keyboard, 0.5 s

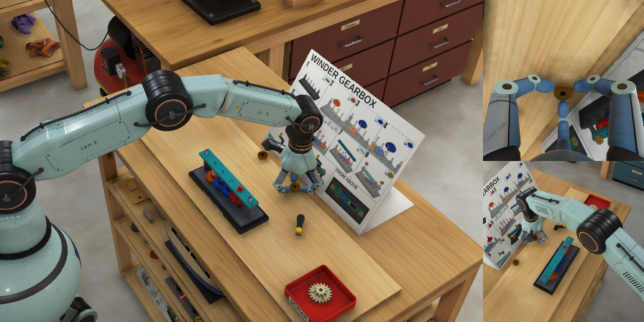R 164 1206 1158, -1 100 0, 83 1 56, 34, tips 0 -25 133, 22 13 132, -22 13 132. Base. Camera 1222, 1 69 72, 100 -2 0

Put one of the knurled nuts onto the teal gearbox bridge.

> f2 x25 thumb 0 2 -2 index -4 -3 -3 middle 5 -3 -3
